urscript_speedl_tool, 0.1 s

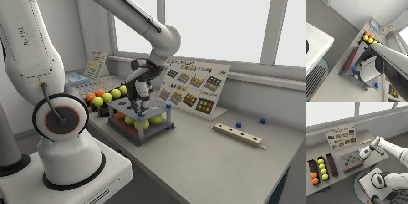R -66 284 637, 0 100 -1, -67 1 75, 5, tips 21 48 176, 22 85 178, 10 63 90, -14 61 79, -31 60 72. Base. Camera 436, -2 37 93, 100 4 0

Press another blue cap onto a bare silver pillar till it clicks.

speedl(in_tool([-0.004, 0.005, 0.019, 0.00, 0.00, 0.00]), a=5)
rq_move(255)
set_thumb([0.000, 0.000, 0.000])
set_index([0.000, 0.000, 0.000])
set_middle([0.000, 0.000, 0.000])
set_ring([0.000, 0.000, 0.000])
set_little([0.000, 0.000, 0.000])
set_base([0.000, 0.000, 0.00])
